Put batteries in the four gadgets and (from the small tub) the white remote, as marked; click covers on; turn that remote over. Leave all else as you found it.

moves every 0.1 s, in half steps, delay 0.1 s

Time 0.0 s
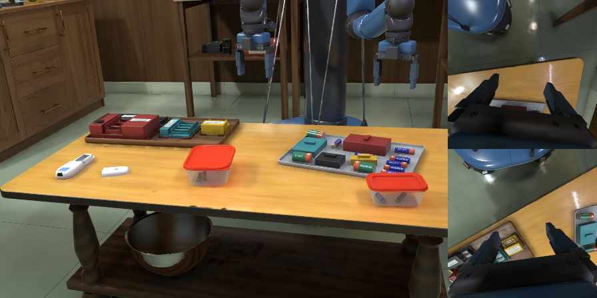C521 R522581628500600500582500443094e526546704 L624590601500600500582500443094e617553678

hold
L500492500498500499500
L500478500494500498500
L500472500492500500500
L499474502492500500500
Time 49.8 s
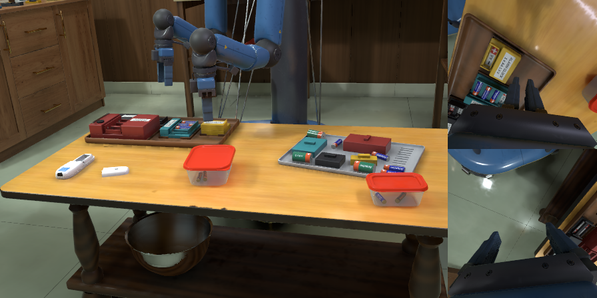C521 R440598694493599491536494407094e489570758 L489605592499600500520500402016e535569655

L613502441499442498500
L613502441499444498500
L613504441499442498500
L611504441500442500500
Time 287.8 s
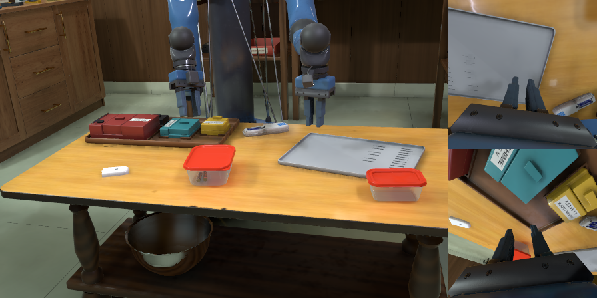C521 R466601586504592462590514541051e463598671 L557602559500600500415500553019e563552638

R415520422517594474500
R415520422519596476500
R417520424520598478500
R419518425522596481500
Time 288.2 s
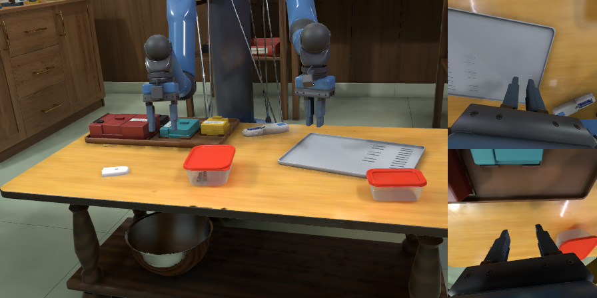C521 R447606570498597475595494471054e458590652 L557602559500600500415500553019e563552638

R421518425523594483500
R422518428524592486500
R427516431520588489500
R431514432512584493500
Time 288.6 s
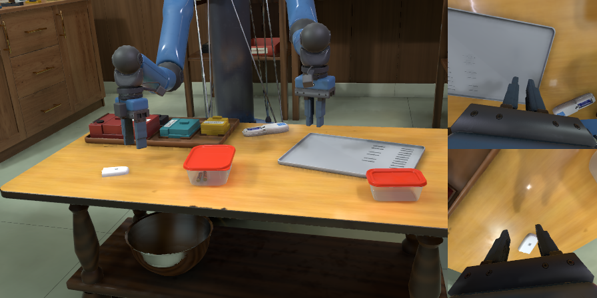C521 R428611552499600495547496412054e449575632 L557602559500600500415500553019e563552638

R439514440509576496500
R451510452507562498500
R469506469502540499500
R487502486
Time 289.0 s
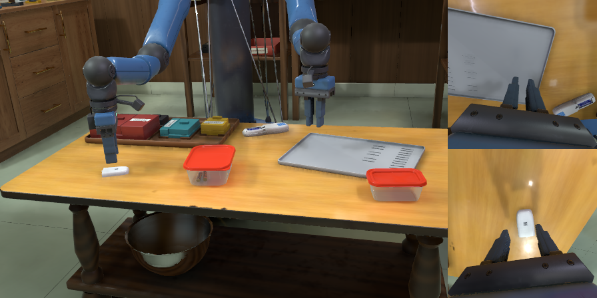C521 R419613544500600501510500401054e442559620 L557602559500600500415500553019e563552638

hold
hold
R502500501500500500500
hold
hold
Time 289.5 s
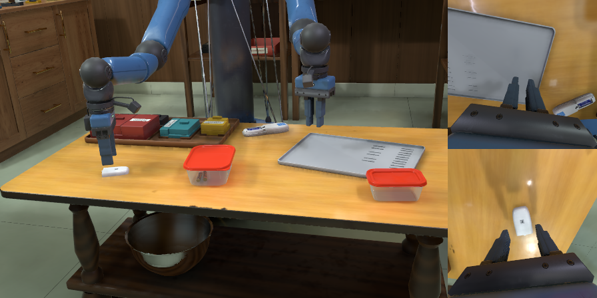C521 R419613543500600500509500400054e442559620 L557602559500600500415500553019e563552638

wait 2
R503520497
R505540495500498500500
R505542497
R502532501
